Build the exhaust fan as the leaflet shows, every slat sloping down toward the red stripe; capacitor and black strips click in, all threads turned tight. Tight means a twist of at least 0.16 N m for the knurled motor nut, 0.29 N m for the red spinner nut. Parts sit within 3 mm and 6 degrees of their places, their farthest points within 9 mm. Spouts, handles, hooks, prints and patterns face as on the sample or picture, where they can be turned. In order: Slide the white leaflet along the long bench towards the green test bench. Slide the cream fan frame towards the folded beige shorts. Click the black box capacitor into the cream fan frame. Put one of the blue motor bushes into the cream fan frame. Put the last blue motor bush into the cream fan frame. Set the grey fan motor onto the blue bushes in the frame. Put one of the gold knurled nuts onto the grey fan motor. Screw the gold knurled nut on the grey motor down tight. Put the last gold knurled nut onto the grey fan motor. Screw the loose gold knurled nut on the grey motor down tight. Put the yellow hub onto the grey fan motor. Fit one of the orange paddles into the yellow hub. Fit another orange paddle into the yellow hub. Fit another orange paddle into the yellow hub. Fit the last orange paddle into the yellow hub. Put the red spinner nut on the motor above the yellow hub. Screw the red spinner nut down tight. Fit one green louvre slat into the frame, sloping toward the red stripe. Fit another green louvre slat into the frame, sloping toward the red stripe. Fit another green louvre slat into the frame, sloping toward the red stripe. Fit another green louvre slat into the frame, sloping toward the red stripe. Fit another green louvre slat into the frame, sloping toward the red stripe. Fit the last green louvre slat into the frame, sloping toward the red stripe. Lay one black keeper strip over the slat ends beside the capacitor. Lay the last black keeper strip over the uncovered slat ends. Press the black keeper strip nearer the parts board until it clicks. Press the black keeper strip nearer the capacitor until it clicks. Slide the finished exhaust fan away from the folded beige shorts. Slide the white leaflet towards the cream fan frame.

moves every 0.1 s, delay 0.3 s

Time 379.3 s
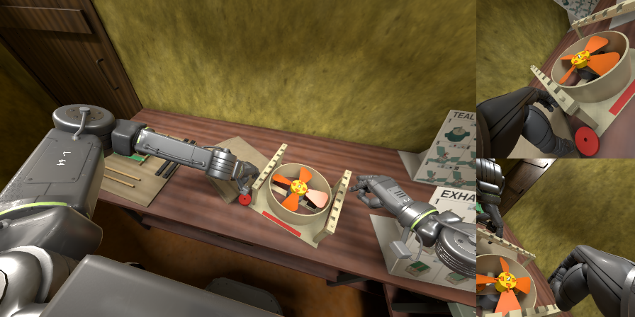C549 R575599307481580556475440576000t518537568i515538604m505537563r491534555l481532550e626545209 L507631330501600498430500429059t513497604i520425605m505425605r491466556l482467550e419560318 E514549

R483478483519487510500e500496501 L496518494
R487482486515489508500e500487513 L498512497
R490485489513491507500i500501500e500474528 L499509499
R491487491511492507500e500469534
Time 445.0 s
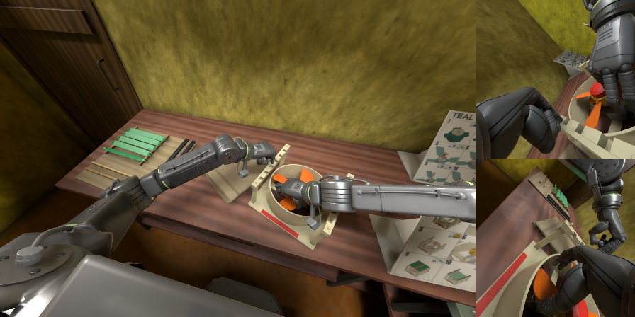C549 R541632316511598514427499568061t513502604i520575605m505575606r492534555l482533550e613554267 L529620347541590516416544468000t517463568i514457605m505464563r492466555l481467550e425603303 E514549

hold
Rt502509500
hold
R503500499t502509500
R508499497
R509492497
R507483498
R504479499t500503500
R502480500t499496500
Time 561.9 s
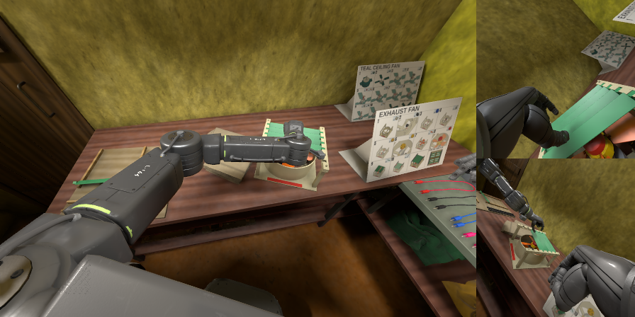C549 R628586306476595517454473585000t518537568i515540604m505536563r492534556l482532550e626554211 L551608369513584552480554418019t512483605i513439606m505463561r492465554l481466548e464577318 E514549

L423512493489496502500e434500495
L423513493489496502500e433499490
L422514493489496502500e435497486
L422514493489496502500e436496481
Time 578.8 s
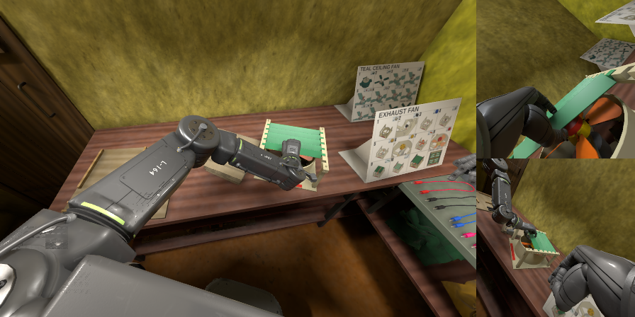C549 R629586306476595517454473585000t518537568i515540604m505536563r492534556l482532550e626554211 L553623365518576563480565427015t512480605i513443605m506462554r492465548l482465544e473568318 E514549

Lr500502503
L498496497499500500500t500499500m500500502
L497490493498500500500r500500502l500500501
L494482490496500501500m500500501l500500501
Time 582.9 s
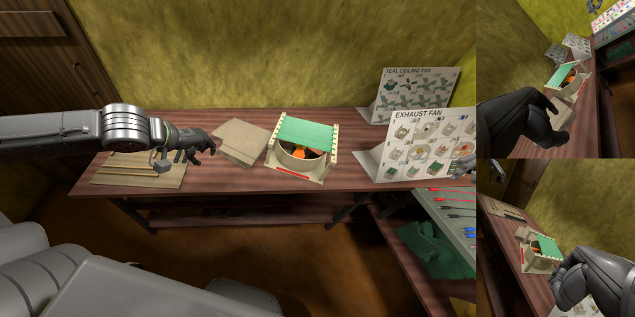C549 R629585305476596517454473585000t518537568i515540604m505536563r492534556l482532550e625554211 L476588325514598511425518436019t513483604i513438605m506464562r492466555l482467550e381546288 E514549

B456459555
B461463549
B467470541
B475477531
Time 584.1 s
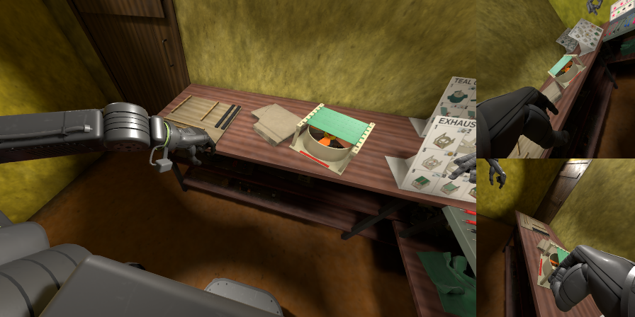C549 R629586305476596516454474585000t518537568i515540604m505536563r492534556l482532550e627554209 L476589324513599510425517436019t513483604i513438605m506464562r492466555l482467550e381546283 E514549

B439483560
B437482563
B436482563
B437482562
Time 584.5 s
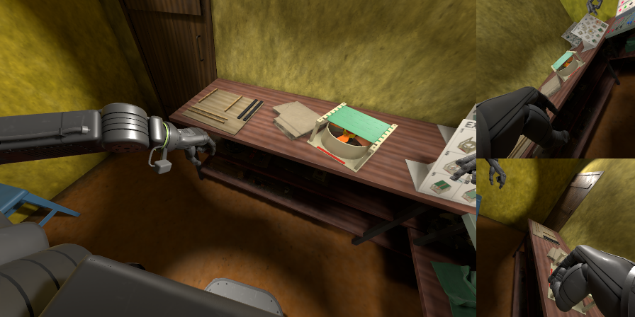C549 R629585305476595517454473585000t518537568i515540604m505536563r492534556l482532550e627554210 L476588324513598511425518436019t513483604i513438605m506464562r492466555l482467550e381546282 E514549

B442483557
B449486551
B457489542
B467492533
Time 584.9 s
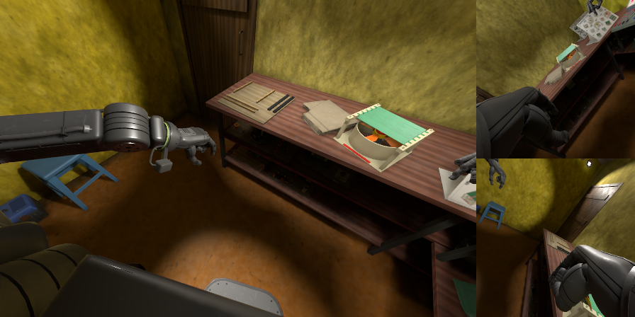C549 R629585306476596517454473585000t518537568i515540604m505536563r492534556l482532550e627554212 L476588325513598511425518436019t513483604i513438605m506464562r492466555l482467550e383546289 E514549

B478495521
B490498510
hold
hold
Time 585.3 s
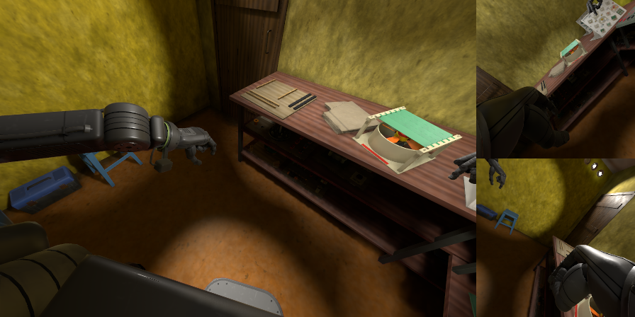C548 R629585306476595517454473585000t518537568i515540604m505536563r492534556l482532550e627554213 L476588325513598512425518436019t513483604i513438605m506464562r492466555l482467550e381546284 E514549

hold
hold
hold
hold
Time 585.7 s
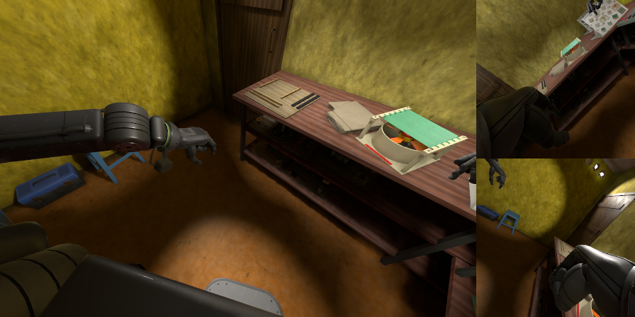C549 R629585306476596517454473585000t518537568i515540604m505536563r492534556l482532550e627554211 L476588325513598511425517436019t513483604i513438605m506464562r492466555l482467550e381546282 E514549

hold
hold
hold
hold
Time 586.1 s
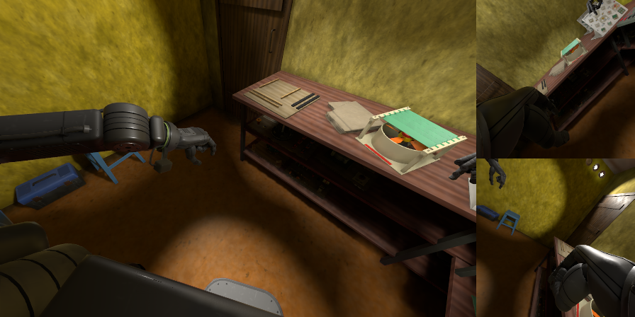C549 R629585306476595517454473585000t518537568i515540604m505536563r492534556l482532550e627554211 L476588325513598511425518436019t513483604i513438605m506464562r492466555l482467550e381546283 E514549

hold
Rt500501501i500501500
Rt499500512i499512503m500500508
Rt497486531i500530504m499507525
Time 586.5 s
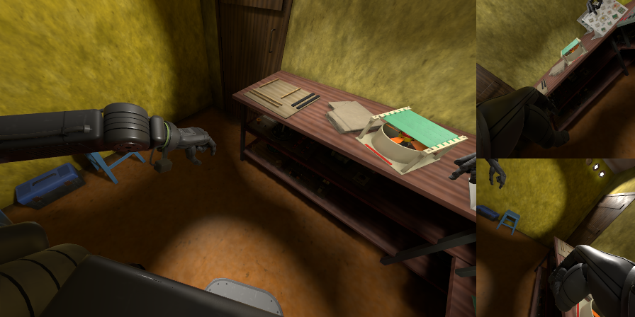C549 R629585306476595517454473585000t518537568i515540604m505536563r492534556l482532550e627554211 L476588325513598511425517436019t513483604i513438605m506464562r492466555l482467550e381546283 E514549

Rt495462534i503541501m499530538
Rt496458522i503535497m500547531
Rt498467506i505521496m501543516l501500500
Rt499484499m502526503
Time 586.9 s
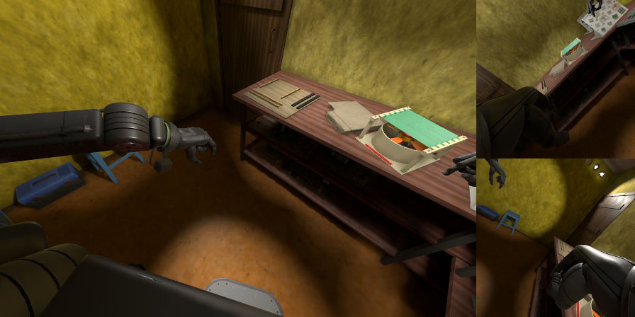C549 R629585306476595517454473585006t516531591i514561608m504539581r492534556l482532550e627554211 L476588325513598511425517436019t513483604i513438605m506464562r492466555l482467550e381546283 E514549

Rt500493498i503503499
Rt500497499
R501501500500502500500t500508501i500495501m500495500
R506505501500508499500t500514501i500489501m500489500
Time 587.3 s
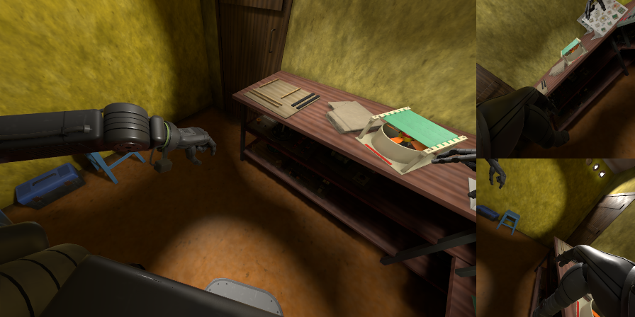C549 R629585306476595517454473585081t513491604i519589604m505587606r492534556l482532550e627554211 L476588325513598511425517436019t513483604i513438605m506464562r492466555l482467550e381546283 E514549

R513511503499515498500t500515501i500487501m500488500
R521518505499524497500t500510500i500489500m500489500
R526523507499531497500i500496500m500495500
R530526509499536497500i500497500m500495500
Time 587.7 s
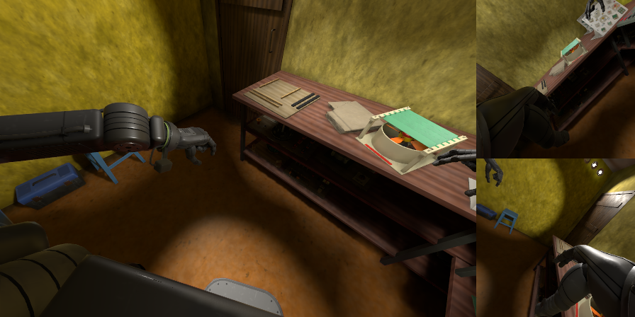C549 R630586306477596518458473587067t513501605i520580606m505581605r492534556l482532550e627554211 L476588325513598511425517436019t513483604i513438605m506464562r492466555l482467550e381546283 E514549

R531528510498538497500t500504500i500499500m500499500
R532528510498538497500t500512499i500496500m500495499r500500498l500501499
R531528510498538497500t499500500i500498500m500499500r500500499l500501500
R532528510498538497500t500496500m500499500r500500501
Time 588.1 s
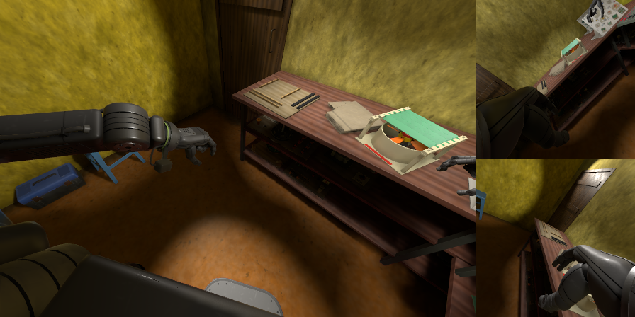C549 R639594309487597522489476597052t513508605i520573606m505572605r492534556l482532550e626555208 L476588325513598511425517436019t513483604i513438605m506464562r492466555l482467550e381546283 E514549

R532527511497538497500t500494500r500500501
R532528512497538497500
R532528512497538498500
R533528512497538498500
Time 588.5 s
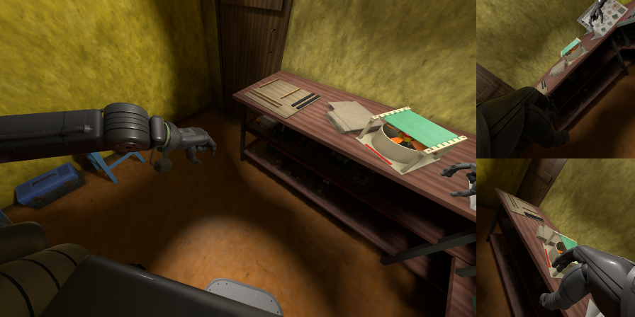C549 R649603312497598522525480595047t512511604i520571606m505570605r492534555l482533550e626556209 L476588325513598511425517436019t513483604i513438605m506464562r492466555l482467550e381546283 E514549

R533528512497539498500
R534528512496539499500e497508549
R532528511496538499500
R531525510496536499500l500499500
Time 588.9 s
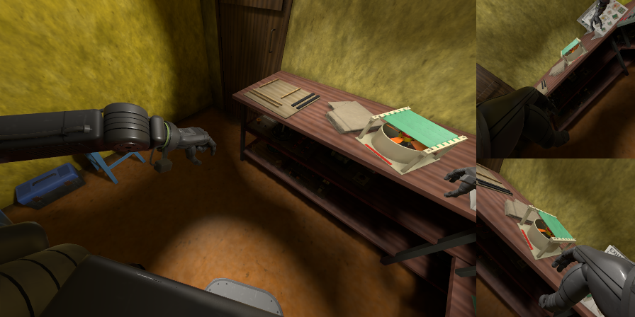C549 R661613316507598516565483574050t513508604i520571606m505570605r492534556l482533550e627558218 L476588325513598511425517436019t513483604i513438605m506464562r492466555l482467550e381546283 E514549

R526522509497531499500
R520517506498524500500
R513511504499517500500
hold
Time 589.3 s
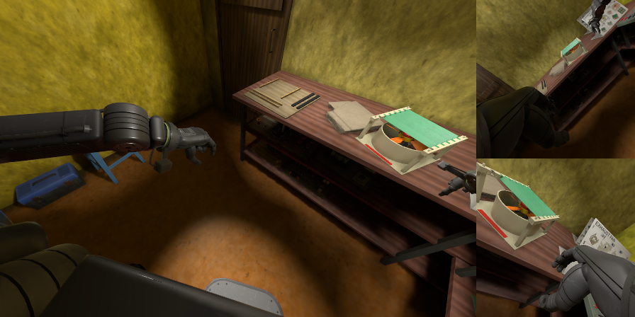C549 R672622319512599507589486543050t513508604i520571606m505570605r492534556l482533550e626561234 L476588325513598511425517436019t513483604i513438605m506464562r492466555l482467550e381546282 E514549

hold
hold
hold
hold
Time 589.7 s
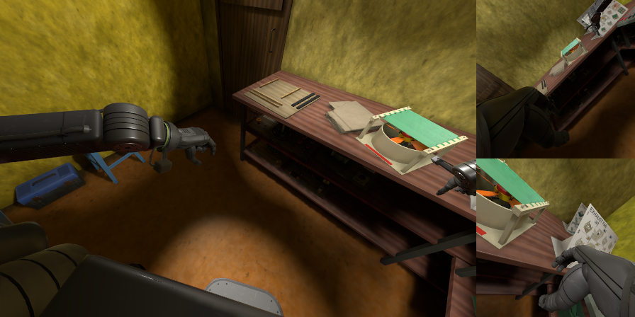C549 R676626321513599504596487526050t513508604i520571606m505570605r492534556l482532550e623564244 L476588325513598511425517436019t513483604i513438605m506464562r492466555l482467550e381546282 E514549

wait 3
R499498500
hold
hold
R499499499
hold
hold
R499501499 L499501499
R500503499e499503503 L499504499e501504501
R499507499e500508503 L499508499e501508501
R499511499e500512502 L499512499e501513501
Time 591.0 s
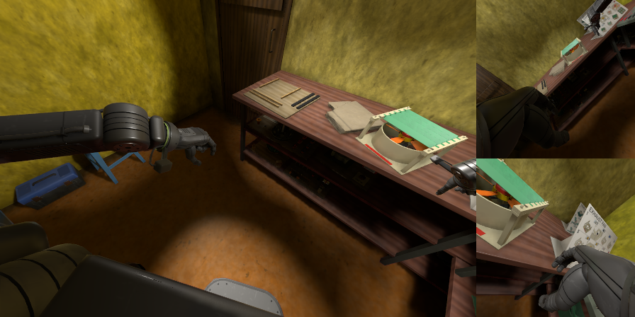C549 R676626321513599504596486525050t513508604i520571606m505570605r492534556l482532550e623564245 L476588325513598511425517436019t513483604i513438605m506464562r492466555l482467550e381546282 E514549

R499516499e499517502 L500516499e501517501
R500520499e499521502 L500520499e501520501
R500524499e499525503 L499525499e501523501
R499528499e499527503 L499528499e501524501
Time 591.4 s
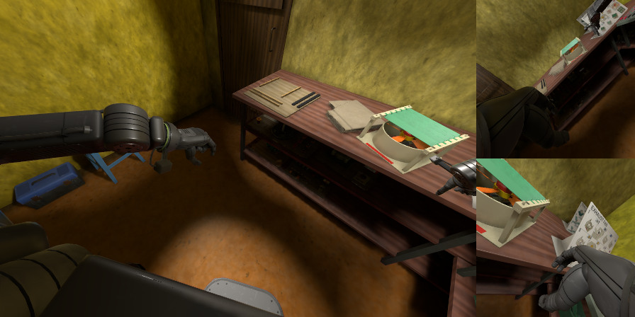C549 R676626321513599504596486525050t513508604i520571606m505570605r492534556l482532550e623563245 L476588325513598511425517436019t513483604i513438605m506464562r492466555l482467550e381546282 E514549

R499528499e499527503 L499528499e501525501
R499527499e499527503 L499528499e501525501
R499525499e499526503 L499526499e501524501
R499521499e500522502 L499522499e501522501
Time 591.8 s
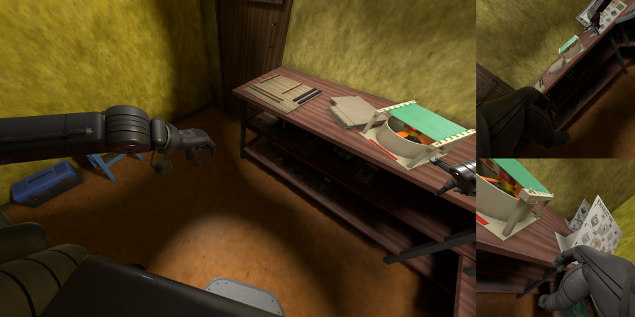C549 R677627321513599504596486525050t513508604i520571606m505570605r492534556l482532550e623564245 L476589325513598511425517436019t513483604i513438605m506464562r492466555l482467550e381547282 E514549

R499521499e499524502 L499522499e501523500
R499521499e500523502 L499522499e501523501
R500522499e499524502 L500522499e501523501
R500522499e499524502 L500523499e501523501
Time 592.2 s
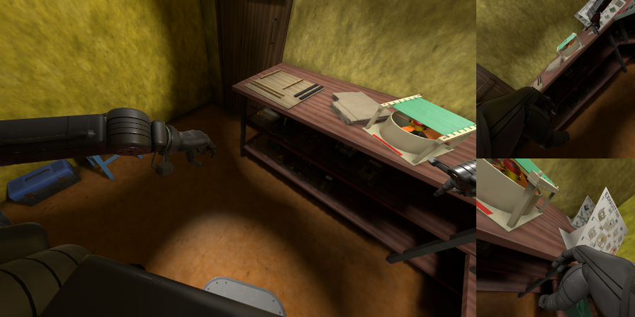C549 R676628321513599504596486525050t513508604i520571606m505570605r492534556l482532550e622564245 L476590325513598511425517436019t513483604i513438605m506464562r492466555l482467550e381546282 E514549

R499522499e499524502 L500523499e501523501
R499521499e499523502 L499522499e501521500
R499520499e499522502 L499520499e501520500
R499520499e499521502 L499519499e501519500
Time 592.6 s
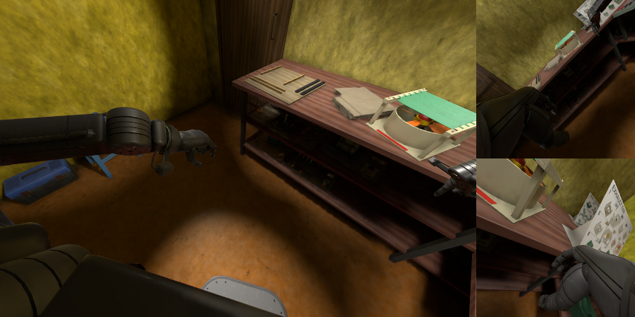C549 R677628321513599504596486525050t513508604i520571606m505570605r492534556l482532550e622564245 L476590325513598511425517436019t513483604i513438605m506464562r492466555l482467550e381546283 E514549

R499519499e500520503 L499519499e501520500
R499521499e500523502 L499522499e501522501
R500521499e499523502 L499522499e501522500
R500519499e500522502 L500520499e501520501
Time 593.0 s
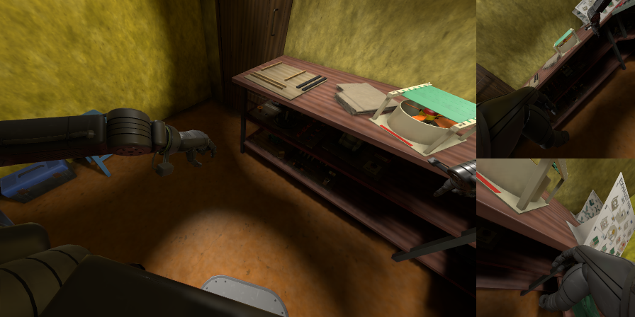C549 R677628321513599504596486525050t513508604i520571606m505570605r492534556l482532550e622565245 L476591325513598511425517436019t513483604i513438605m506464562r492466555l482467550e381547283 E514549

R500522499e499523502 L500522500e501522501
R499522500e499524502 L500523500e501523501
R499524500e499525502 L499525499e501524501
R499523500e499524502 L499523499e500523500
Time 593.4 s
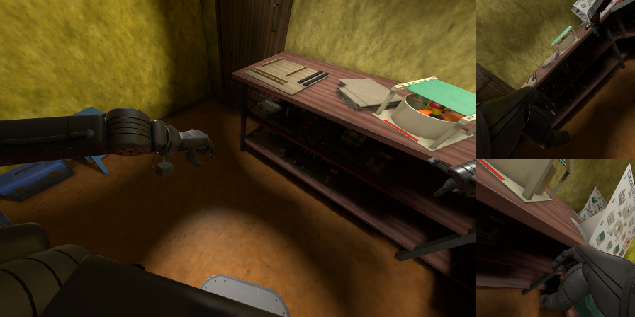C549 R677628321513599504596486525050t513508604i520571606m505570605r492534556l482532550e622565245 L476591325513598511425517436019t513483604i513438605m506464562r492466555l482467550e381547282 E514549

R499522499e500523501 L499522499e500523500
R499524499e500526501 L499524499e501525501
R499523499e500526501 L500524499e501525501
R500524499e500527501 L500525499e501525501
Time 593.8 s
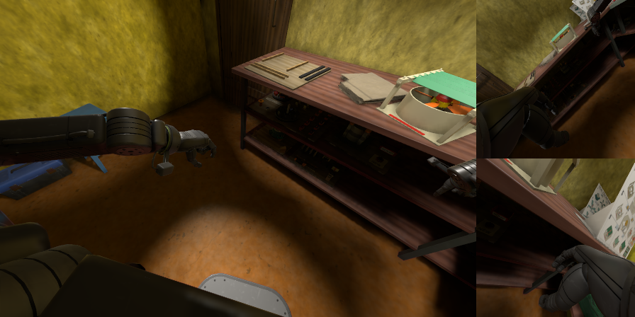C549 R677628321513599504596486525050t513508604i520571606m505570605r492534556l482532550e622564246 L476590325513598511425517436019t513483604i513438605m506464562r492466555l482467550e381546283 E514549

R500526499e500528502 L500527499e501527501
R500528499e499529502 L499529499e501529500
R499527499e499529502 L499528499e501529500
R499526499e499527502 L499526500e501527500
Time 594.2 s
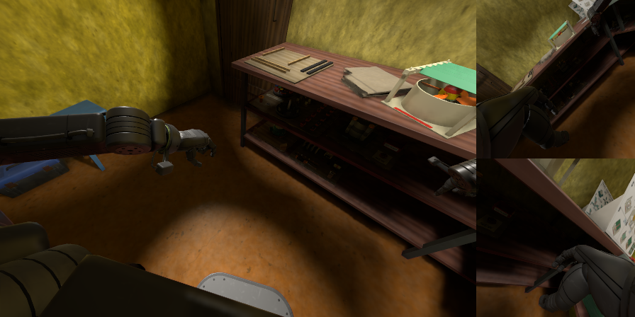C549 R676628321513599504596486525050t513508604i520571606m505570605r492534556l482532550e622563246 L476590325513598511425517436019t513483604i513438605m506464562r492466555l482467550e381545283 E514549

R499524499e499527502 L499525500e501526500
R500522499e499524502 L499523499e501523500
R500520499e499522502 L500521499e501521500
R499522499e499523502 L500522499e501522500
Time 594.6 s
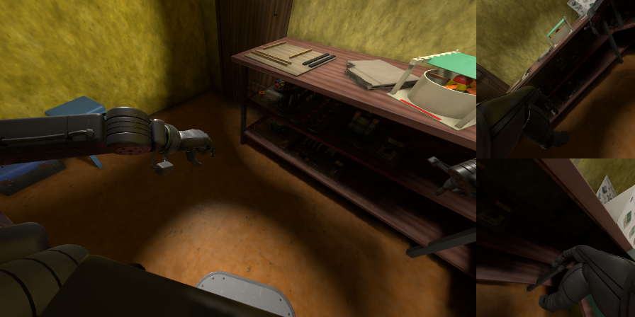C549 R676628321513599504596486525050t513508604i520571606m505570605r492534556l482532550e622563246 L476590325513598511425517436019t513483604i513438605m506464562r492466555l482467550e381546283 E514549

R499523500e499524502 L500523499e501522501
R499523500e499524502 L499523499e501523500
R500522500e500524502 L499522499e500523500
R499525499e500526501 L499525499e501525501
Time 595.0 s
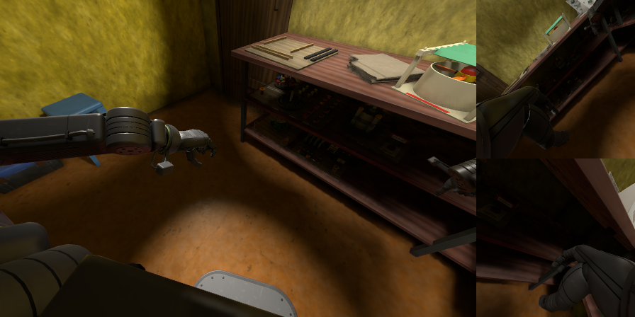C549 R677628321513599504596486525050t513508604i520571606m505570605r492534556l482532550e622565246 L476590325513598511425518436019t513483604i513438605m506464562r492466555l482467550e381547283 E514549

R499523499e500526501 L500524500e501525501
R499525499e499527501 L500526500e501526501
R500523499e499525502 L500524500e501524500
R500524499e499526502 L499525499e501525500
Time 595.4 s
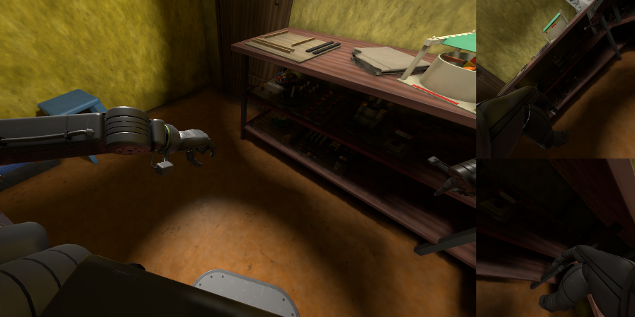C549 R677628321513599504596486525050t513508604i520571606m505570605r492534556l482532550e622564246 L476590325513598511425517436019t513483604i513438605m506464562r492466555l482467550e381547283 E514549

R500522499e500524502 L499523499e501523500
R499523500e500525502 L499524499e500524500
R499523500e500525501 L500523499e500525500
R499521500e500526500 L500521499e501526500
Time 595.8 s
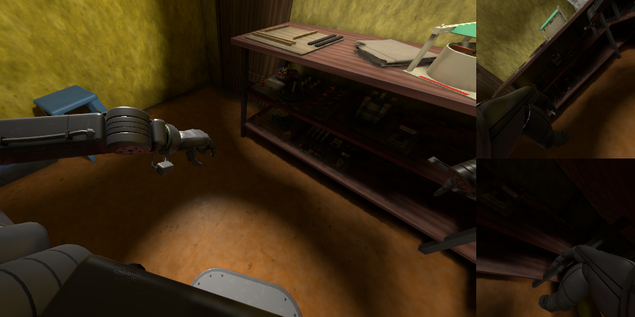C549 R677628321513599504596486525050t513508604i520571606m505570605r492534556l482532550e622564246 L476590325513598511425517436019t513483604i513438605m506464562r492466555l482467550e381546283 E514549

R500517499e500523500 L500517500e500522500
R500513499e500517500 L499513500e500516500
R500509499e500511501 L499509499e500510500
L499506499
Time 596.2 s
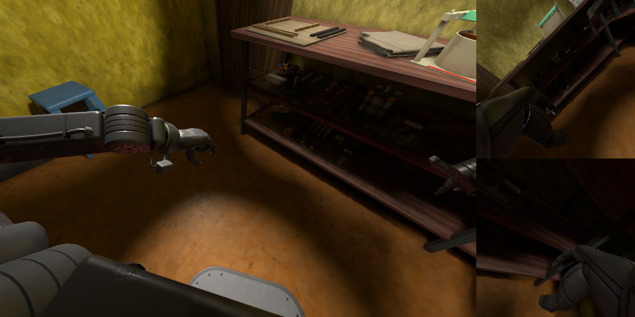C549 R676627321513599504596486525050t513508604i520571606m505570605r492534556l482532550e623563246 L476589325513598511425517436019t513483604i513438605m506464562r492466555l482467550e381545283 E514549

hold
hold
hold
hold
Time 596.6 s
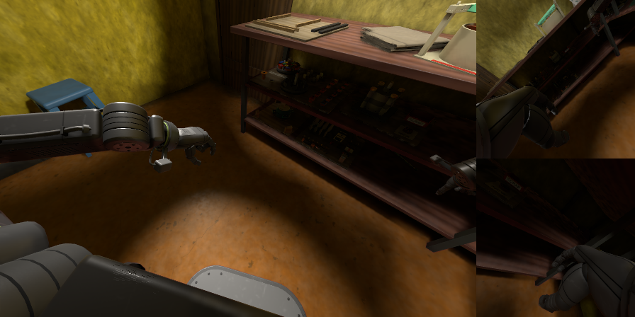C549 R677626321513599504596486525050t513508604i520571606m505570605r492534556l482532550e623564245 L476588325513598511425517436019t513483604i513438605m506464562r492466555l482467550e381546282 E514549

R499502499 L500502500
R499505499e499506502 L500505500e501505501
R499510499e499511502 L500510499e501511500
R500515500e500517502 L499515499e500517500
R500519500e500522501 L499520499e500521500
R500524500e499525502 L500525499e500524501
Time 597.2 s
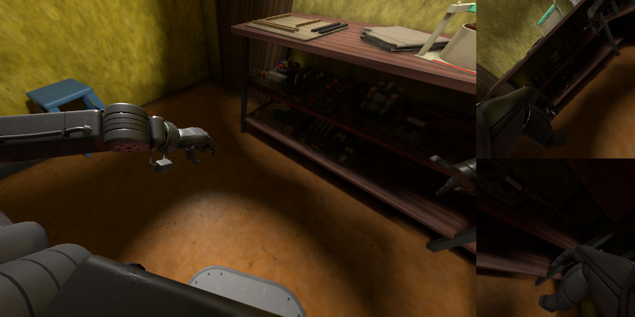C549 R677626321513599504596486525050t513508604i520571606m505570605r492534556l482532550e623564245 L476589325513598511425517436019t513483604i513438605m506464562r492466555l482467550e381546283 E514549

R500528499e499527503 L500529499e501525501
R499530499e499528503 L500531499e501527501
R499528499e499528502 L499529500e501527500
R499526500e499527502 L499527500e501525500
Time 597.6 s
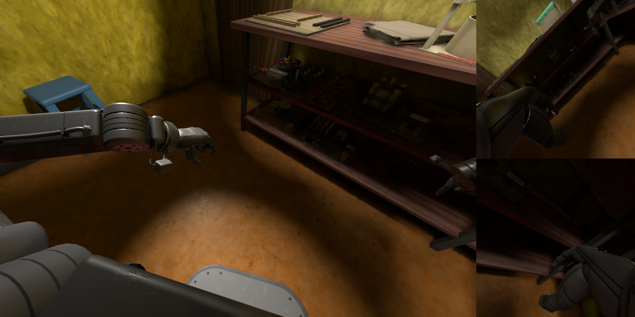C549 R677627321513599504596486525050t513508604i520571606m505570605r492534556l482532550e623564245 L476589325513598511425517436019t513483604i513438605m506464562r492466555l482467550e381546283 E514549

R500525500e499527502 L499525500e501526500
R500526500e499527502 L500526499e501526501
R500525499e500526501 L500525499e501525501
R499525499e500527501 L500526499e501526501
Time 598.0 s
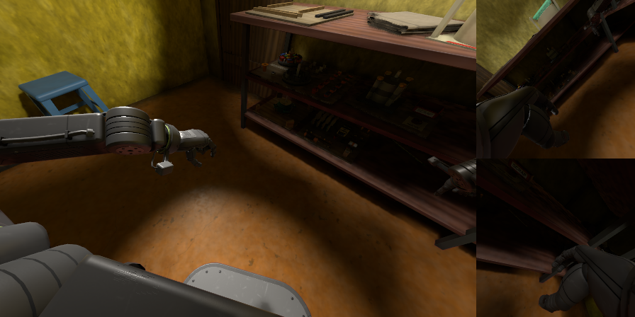C549 R676628321513599504596486525050t513508604i520571606m505570605r492534556l482532550e623565246 L476590325513598511425517436019t513483604i513438605m506464562r492466555l482467550e381547283 E514549

R499525499e500526501 L499526500e501525500
R500525500e500527501 L499525500e500526500
R500526500e500528501 L499527500e500528500
R500527500e499530501 L500528499e500530500
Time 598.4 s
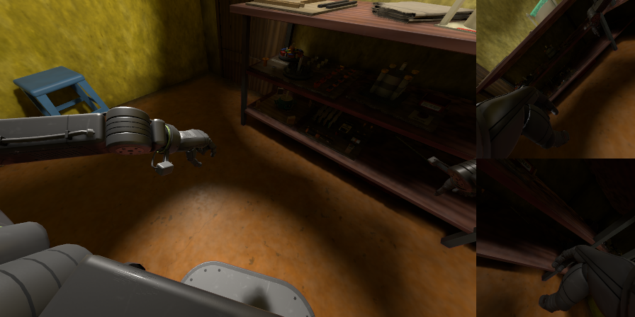C549 R677628321513599504596486525050t513508604i520571606m505570605r492534556l482532550e622566246 L476590325513598511425517436019t513483604i513438605m506464562r492466555l482467550e381548283 E514549

R499527499e500529501 L500528499e500529501
R500527499e499527501 L500527499e500526501
R500524499e499525501 L500524500e500524500
R500524500e499525502 L500524500e500523501
